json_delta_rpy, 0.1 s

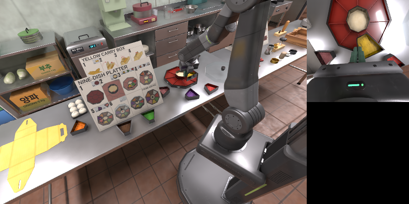R 448 -223 100, 22 -19 -96, -66 -75 -1, 2. Base. Camera 95 496 670, 47 -51 -72, -78 -63 -7

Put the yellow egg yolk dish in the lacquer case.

{"arm": {"position": {"x": 1.9, "y": -3.5, "z": -5.3}, "rotation": {"roll": 0.0, "pitch": -0.1, "yaw": -0.4}, "grip": 0.00}}
